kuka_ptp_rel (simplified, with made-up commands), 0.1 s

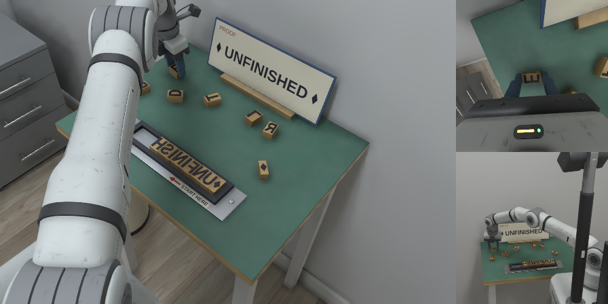R joints -41 74 41 -9 59 55, 664 482 25, 17 -3 -98, -17 -99 0, 43. Torso joints 569. Camera 36 -217 745, 52 41 -75, 66 -75 5

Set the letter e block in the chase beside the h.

PTP_REL {A1 -0.07, A2 0.01, A3 -0.07, A4 0.00, A5 0.10, A6 0.06}
GRIP(29.8)
